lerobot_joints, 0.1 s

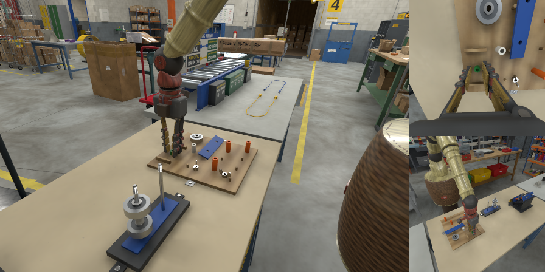R joints -20 43 27 70 0 39 -90, 668 237 24, 1 0 -100, -94 -34 -1, 25. Torso joints 329. Base. Camera 145 611 396, 63 -63 -45, -70 -72 3
{"j1.pos": -20.3, "j2.pos": 43.1, "j3.pos": 27.1, "j4.pos": 70.4, "j5.pos": 0.1, "j6.pos": 38.6, "j7.pos": -89.9, "grip.pos": 19, "t1.pos": 328.7, "forward.pos": 0.0, "left.pos": 0.0, "turn_left.pos": 0.0}

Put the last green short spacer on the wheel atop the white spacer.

{"j1.pos": -20.3, "j2.pos": 43.1, "j3.pos": 27.1, "j4.pos": 70.4, "j5.pos": 0.1, "j6.pos": 38.6, "j7.pos": -90.0, "grip.pos": 7, "t1.pos": 328.7, "forward.pos": -0.1, "left.pos": 0.1, "turn_left.pos": 0.0}
